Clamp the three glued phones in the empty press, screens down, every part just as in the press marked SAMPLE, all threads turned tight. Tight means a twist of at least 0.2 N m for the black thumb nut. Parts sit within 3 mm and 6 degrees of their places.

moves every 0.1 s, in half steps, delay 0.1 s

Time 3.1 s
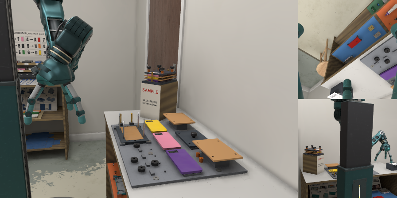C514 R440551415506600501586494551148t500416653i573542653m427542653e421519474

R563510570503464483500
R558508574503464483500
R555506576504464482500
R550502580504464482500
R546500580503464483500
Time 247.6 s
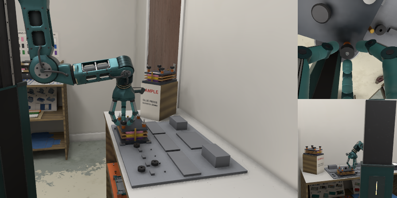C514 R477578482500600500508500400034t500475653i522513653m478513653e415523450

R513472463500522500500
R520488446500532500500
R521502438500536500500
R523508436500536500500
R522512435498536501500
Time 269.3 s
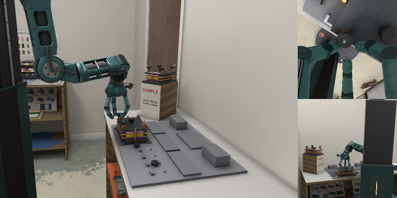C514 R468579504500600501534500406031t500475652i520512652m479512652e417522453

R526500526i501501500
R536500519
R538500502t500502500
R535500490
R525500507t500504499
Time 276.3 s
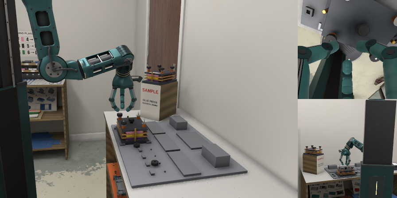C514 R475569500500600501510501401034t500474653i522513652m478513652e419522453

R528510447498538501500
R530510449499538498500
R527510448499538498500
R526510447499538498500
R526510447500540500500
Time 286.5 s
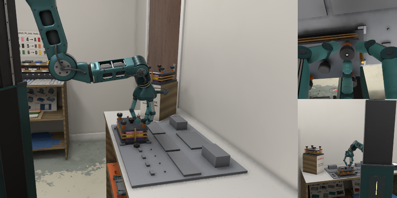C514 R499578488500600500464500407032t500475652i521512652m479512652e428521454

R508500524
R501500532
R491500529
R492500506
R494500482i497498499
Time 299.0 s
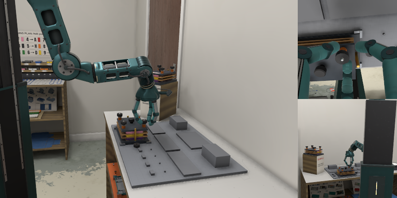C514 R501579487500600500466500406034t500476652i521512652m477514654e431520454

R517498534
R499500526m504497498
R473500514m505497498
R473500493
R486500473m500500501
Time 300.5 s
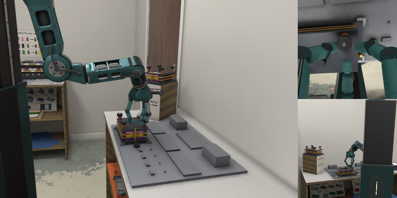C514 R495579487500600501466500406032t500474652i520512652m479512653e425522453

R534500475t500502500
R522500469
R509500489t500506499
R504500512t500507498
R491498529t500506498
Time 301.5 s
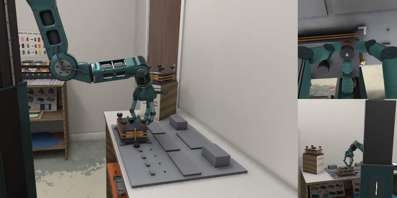C514 R499579488500600500465500406030t500478652i521512652m479512653e429521454

Rt500494501i508504500m493504500
Ri511506502
Ri513508503m493504500
Ri513508503m495503500
Ri514508502
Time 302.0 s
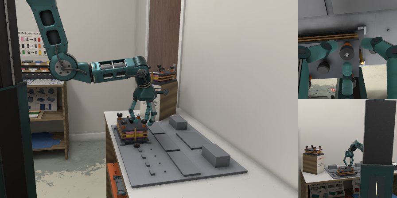C514 R499579488500600500465500406048t500473653i532519655m472516653e429521454

Ri514508501
Ri514508500
Ri514508499
Ri514508498
Ri513507498
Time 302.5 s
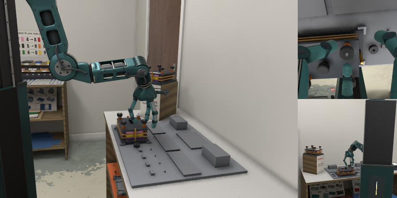C514 R499579488500600500465500406066t500472653i553531656m470518653e429521454

Ri510506499
Ri507504499
Ri506504499
R499496498i506504499
R498480494i506503499
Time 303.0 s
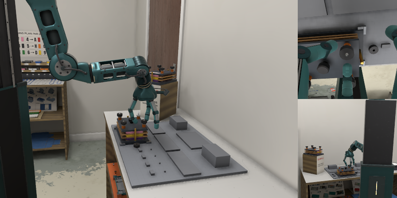C514 R499579488500600500465500406077t500472653i567539654m470518653e429521454

R497466482498504501500i505503499
R490468453496512505500
R485482425494518509500
R483500411493520510500
R485516417494518509500
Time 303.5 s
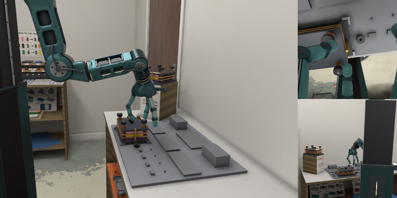C514 R496573476496600498457496410082t500472653i573542653m470518653e427521452

R490530445496512508500
R496536474
R500524493
hold
hold
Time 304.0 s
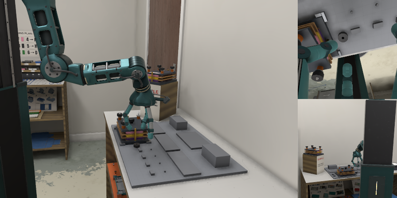C514 R494579466491600496451492413082t500472653i573542653m470518653e425522450

hold
Rt500508500m502499500
hold
hold
hold
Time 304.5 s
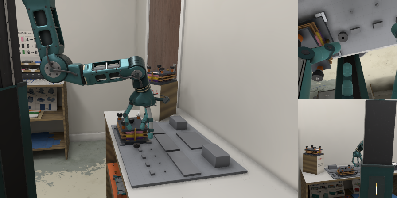C514 R494579466492600496451492413076t500479653i573542653m471517653e425522450

hold
hold
R500500500500502500500
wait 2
R500516500
R500534500
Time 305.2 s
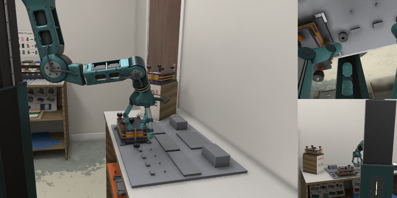C514 R494579466491600496450492414075t500480653i573542653m471516653e424522450

R500548500
R500554500499500498500
R500552500
R500544500
R500532500
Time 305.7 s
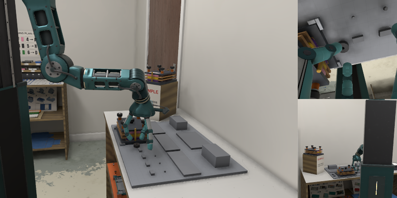C514 R494591466492600495450492414075t500480653i573542653m471516653e425522450

R499524498
R500512500
R500504500
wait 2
Rm503498501
hold
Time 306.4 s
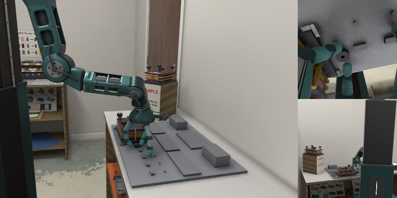C514 R494596466492600495450492414075t500480653i573542653m471516653e426521450

hold
Rm503498501
Rm503498501
Rm503498501
Rm503498501
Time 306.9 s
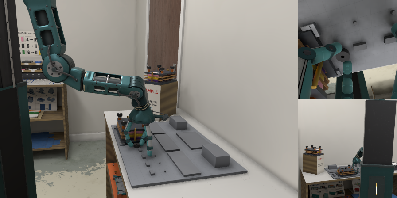C514 R494596466492600495450492414072t500480653i573542653m475514654e426521450

Rm504498500
Rm504497500
Rm505497499
Rt500500499m505497499
Rt500501499
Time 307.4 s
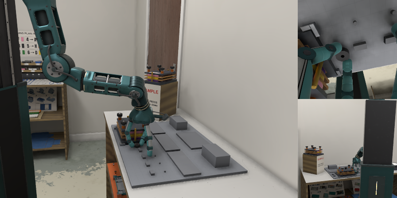C514 R494596466492600495450492414069t500480653i573542653m479512655e426521450

Rt500502498
Rt500503498
Rt500504498
Rt500505499
hold
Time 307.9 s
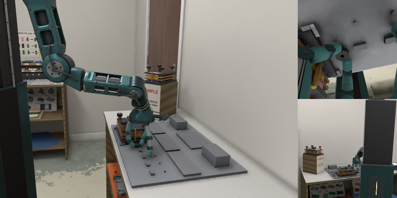C514 R494596466492600495450492414068t500480652i573542653m480511655e426521450

hold
R500496500
R500476500
R498452501
R498424504
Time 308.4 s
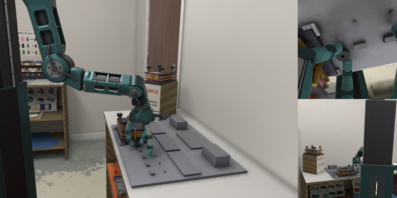C514 R494594466492600495450492414068t500481652i573542653m480512656e426521450

R499408513498498501500
R501412539498492501500
R500428569500486500500
R501456593501480502500
R500478606501478502500
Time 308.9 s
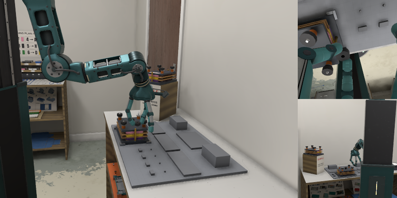C514 R494574474493600495455492411068t500481652i573542653m480512656e425521451

R501488610500476500500
R501490610500476500500
R500492606500478500500
R500494599503480500500
R500504574503484500500
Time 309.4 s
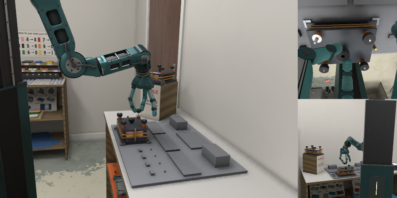C514 R495570502494599492474491404068t500481652i573542653m480512656e435519461

R500516544502490499500
R498514518
hold
hold
hold
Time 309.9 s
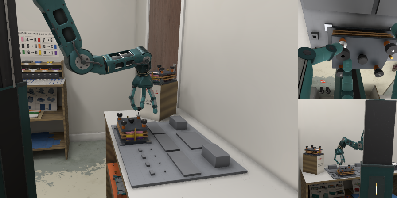C514 R494571514495600492482491402068t500481652i573542653m480512656e438517466

R500504500
R498508501
R498510501
R498510501
R500510500
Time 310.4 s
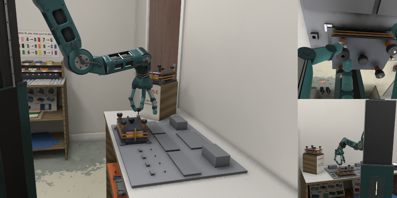C514 R494573514495600492482492402068t500481652i573542653m480512656e438517466

R500508500
R500504500
hold
R500500500
hold
R500502500t500499501
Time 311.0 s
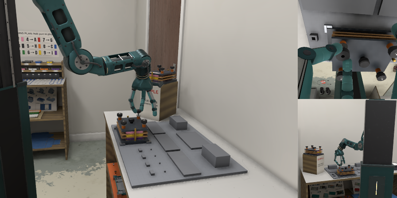C514 R494575514495600493482492402068t500481652i573542653m480512656e438517466

R500510500t500498501
R500518500t500497501
R500514500t500499500
Rt500501499
Rt500503498
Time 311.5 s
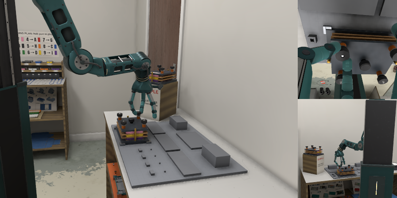C514 R494577514495600493482492402069t500478653i573542653m481511655e438517466

Rt500505498
Rt500496498i502501498m496502500
Rt500497498i494496502
Rt500497498i491495504m496502500
Rt500491501i491495503m497502500
Rt500493502i491495503m498501499
R499500498t500496502i491495502m497501499
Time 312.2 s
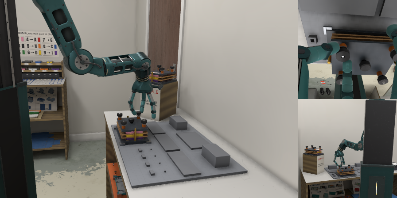C514 R494577514495600493482492402070t500475651i566538655m476514655e438517466

Ri491495502
Ri491495502m499501499
Ri491495501
Ri491495501m500500498
Ri491495501m500500499
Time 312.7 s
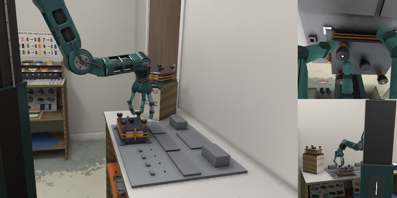C514 R494577514495600493482492402064t500470652i554531658m474515654e438517466

Ri491495500
Ri491495500
R500498500i486492499
R498490501502500499500i486492499
R494482502505500496500i486492498
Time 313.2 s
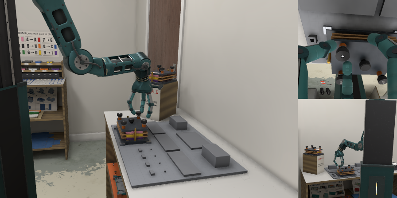C514 R494577514495600493482492402053t500470652i539523658m475515653e438517466

R488482504511498495500i490494498
R484488505513498493500i493496497
R490494503508500494500i495497497
R496498501503500498500i496498497
Ri497498498
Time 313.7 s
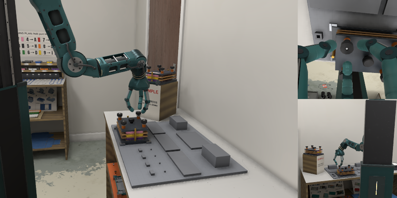C514 R492574515500600500482500402041t500470653i523514655m475515653e433519462

hold
Rt500503500i500500499m503498500
Rt500502499i497499498m503498499
R500502500t500509497i490494495m511494496
R500510500t500501500i499500500m501499500
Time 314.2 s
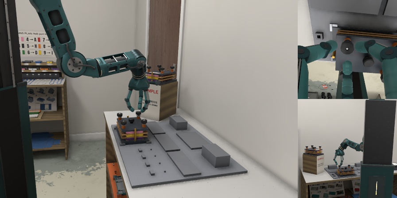C514 R492574515500600500482500402036t500472652i520512652m476514652e433519462

R500520500t500505499i494497498m507496498
R501524502t500498502i506504503m497502502
R501524504t500500501i505503502m498501501
R501514514i506504502
R502504526i503502501
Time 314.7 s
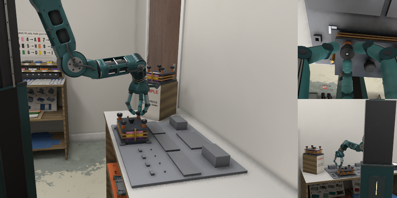C514 R492578515499600500482500402029t500476652i519511652m480511652e433519463

R493500532499500498500i501501500
R486500528
R491500504
R499500481i496498499
R494500467i495497498
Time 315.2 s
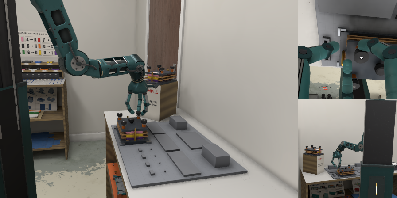C514 R491579521500600499483500402035t500476652i525514653m479512652e434518465

R481500467i495497498
R468500479
R463500490
R479500481i493496498
R503500470
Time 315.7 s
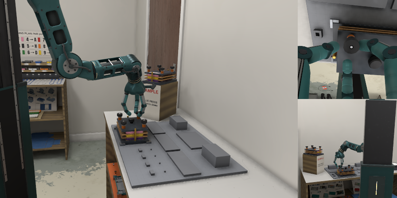C514 R486579515500600500482500402034t500476652i524514653m479512652e428520461

R520500483i497498499
R527500507i501501500
R534500510i503502501
R542500499
R533500481
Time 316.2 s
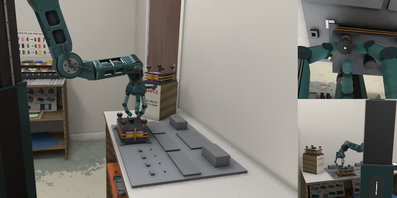C514 R489579513500600500483500401032t500474653i520511652m479512652e431520461

R526500474
R524500492
R523500518t500505498
R506498525t500503499
R482500520t500501500
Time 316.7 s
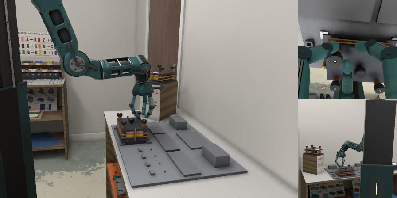C514 R497579512500600500482500402032t500476652i521512652m479512652e436518463

R473500524t500499500
R483498535
R500498537t500499500
R510500535m504498499
R493500525m505497499
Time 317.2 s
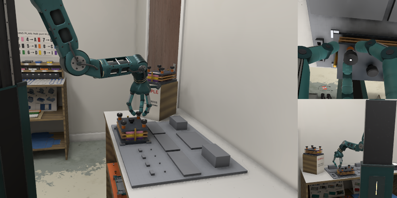C514 R494579518500600499483499402035t500476652i521512652m475514653e436518465

R470500509m505497499
R475500489m502499499
R490500473m499500500
R490500465
R478502466
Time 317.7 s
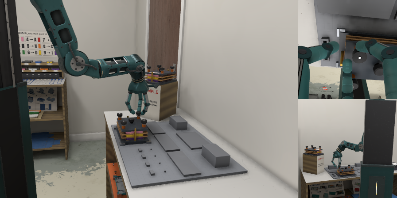C514 R491579520501600500483500402032t500475652i522513653m480511652e433518464

R468502479i497498499
R466502490i495497498
R482502481
R502500469i493496498
R519500482i497498499
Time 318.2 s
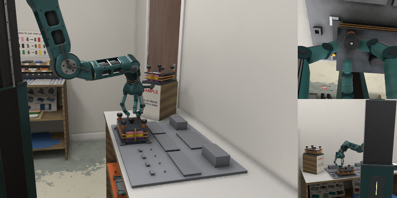C514 R486579514500600500482500402033t500475652i523513652m479512652e427520460

R526500506i500500501
R535500511i502501501
R542500499
R534500483t500502500
R526500474
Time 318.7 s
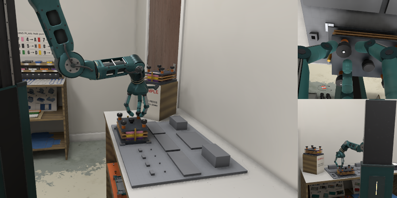C514 R492579513500600500483500401034t500473653i521512652m479512652e432519461

R524500492t500505499
R523500518
R504498526
R482500520t500499500
R475500523t500499500
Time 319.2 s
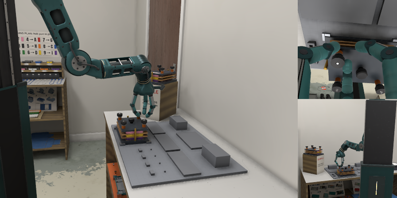C514 R497579513500600499482499402032t500477652i521512653m479512652e437518463

R483500535
R498500538
R510498535m504498499
R495498524m505497499
R470500509
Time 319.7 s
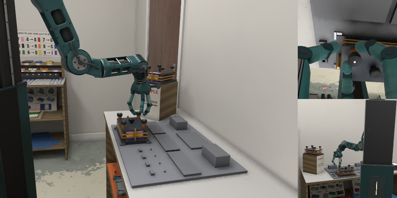C514 R494579520500600499483499402034t500476652i521512653m476514653e437517466

R473500490m502499499
R490500473
R490502465m499501500
R478502466
R468502479i497498499
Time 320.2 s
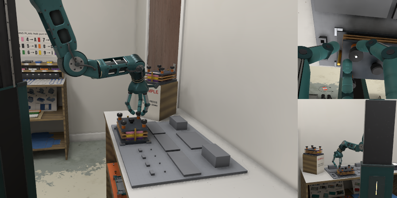C514 R491579518501600500483500402033t500476652i524514653m480512652e432519463

R465502489
R480502480i494497498
R502500469
R520500483
R527500507i501500500
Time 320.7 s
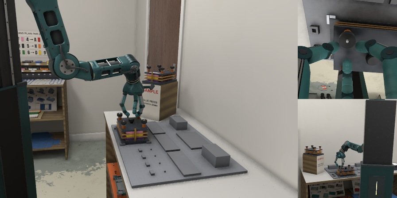C514 R486579512500600500482500402031t500476652i520512652m479512652e427521459

R534500510
R542500499
R534500483
R526500474
R524500492t500504499
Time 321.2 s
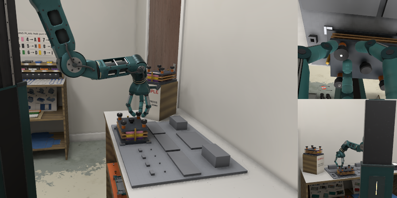C514 R493579512500600500483500402034t500472653i521512652m479512652e433519462

R525500517t500505498
R519498523t500503499
Rt500500501
Rt500499501
hold
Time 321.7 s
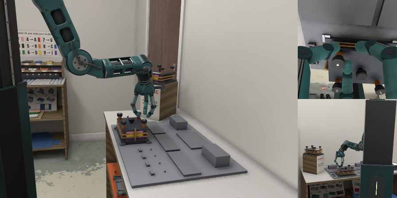C514 R498579513500600499482499402033t500477652i521512652m477513653e438517464

R498500504m503498499
R485500506
R474500512
R470502524m502499499
R481500536m502499500
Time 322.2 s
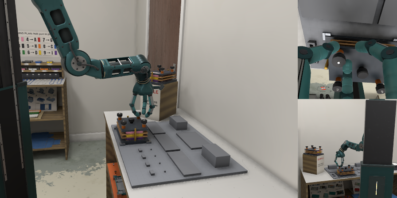C514 R496579513500600499483499401032t500476653i521512652m478512652e436518463

R498500538m504498499
R511498536
R496498525m506497498
R471500508
R473500490m501499500
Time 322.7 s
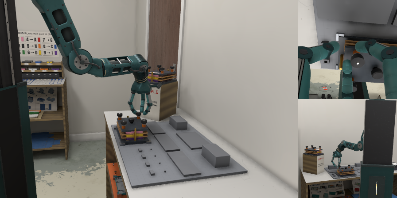C514 R494579521500600499483499402032t500476653i521512652m479512652e436517467

R490500473m498501501
R490502465
R478502466
R467502482i497498500
R466502490
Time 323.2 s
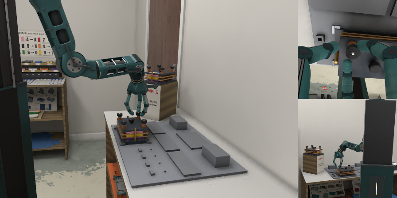C514 R490579516501600500483500402034t500476653i524514653m480512653e431519462

R480502480i494497499
R502500469i493496498
R518500484i497498499
R527500507i500500499
R534500510i502501500
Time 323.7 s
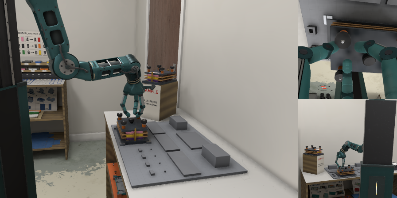C514 R487579511500600500482500402030t500476653i520511652m479512653e428520459

R540500498
R533500481t500502499
R526500474
R525500494t500505498
R523500518
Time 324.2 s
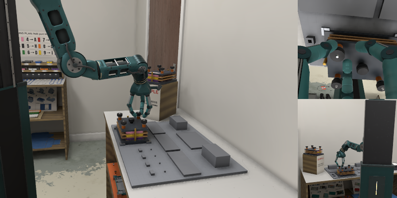C514 R495579510500600500483500402034t500472654i521512652m479512653e433519461

R506498525
R482500520t500499500
R473500524
R481500536
R498500538
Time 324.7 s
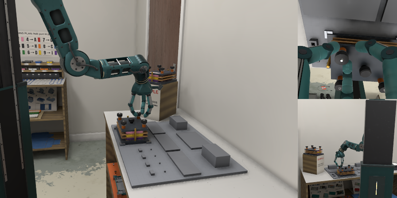C514 R495579514500600499483499402034t500476652i521512652m477513653e435518463

R510500535m504498498
R495498524
R471500508m505497498
R475500489m502499499
R490500473m500500501
